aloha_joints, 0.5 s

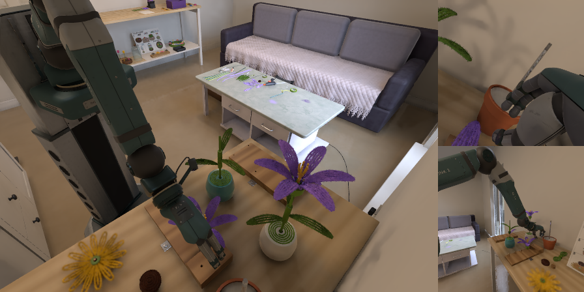R joints 21 52 97 -27 12, 708 -227 959, 39 -1 -92, 80 -49 34, 28, tips 15 25 124, 24 68 125, 7 69 125. Torso joints 729. Base. Camera 823 -403 1443, -35 66 -66, 88 47 -1
[0.369, 0.901, 1.699, -0.470, 0.214, 0.29, 0.015, 0.025, 0.124, 0.024, 0.068, 0.125, 0.007, 0.069, 0.125, 0.729, 0.000, 0.000, 0.000]

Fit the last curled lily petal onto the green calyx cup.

[0.269, 0.728, 1.823, -0.368, 0.094, 0.29, 0.015, 0.025, 0.124, 0.024, 0.068, 0.125, 0.007, 0.069, 0.125, 0.729, 0.000, 0.000, 0.000]
